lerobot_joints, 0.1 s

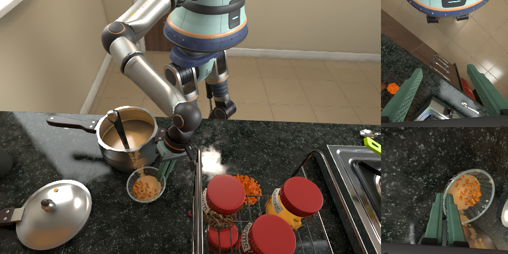R joints 54 74 -66 76 -115 84 19, 396 -597 890, -8 -32 -95, -25 -91 33, 5. L joints 137 5 -88 88 -43 97 -93, 282 -41 1258, 0 0 -100, 0 100 0, 80. Torso joints 392. Camera 661 -771 1480, -44 47 -76, 70 72 4
{"right_j1.pos": 54.4, "right_j2.pos": 73.6, "right_j3.pos": -65.7, "right_j4.pos": 75.8, "right_j5.pos": -115.3, "right_j6.pos": 83.6, "right_j7.pos": 18.8, "right_grip.pos": 6, "left_j1.pos": 137.0, "left_j2.pos": 5.2, "left_j3.pos": -87.6, "left_j4.pos": 87.5, "left_j5.pos": -43.2, "left_j6.pos": 97.1, "left_j7.pos": -93.5, "left_grip.pos": 100, "t1.pos": 392.4}

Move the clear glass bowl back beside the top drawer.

{"right_j1.pos": 54.7, "right_j2.pos": 73.6, "right_j3.pos": -65.5, "right_j4.pos": 75.6, "right_j5.pos": -115.0, "right_j6.pos": 83.7, "right_j7.pos": 18.3, "right_grip.pos": 0, "left_j1.pos": 137.0, "left_j2.pos": 5.2, "left_j3.pos": -87.7, "left_j4.pos": 87.5, "left_j5.pos": -43.2, "left_j6.pos": 97.1, "left_j7.pos": -93.5, "left_grip.pos": 100, "t1.pos": 392.4}
